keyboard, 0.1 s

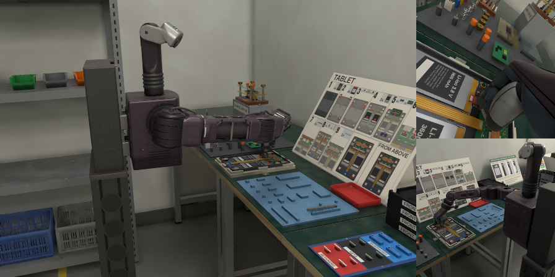R 214 539 1583, -13 99 0, -14 -2 99, 0, tips 18 36 68, 15 37 103, 5 37 63, -9 34 56, -18 32 50. Base. Camera 565, -1 28 96, 100 2 0

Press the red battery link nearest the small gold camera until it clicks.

> d1 r5 index 0 1 0
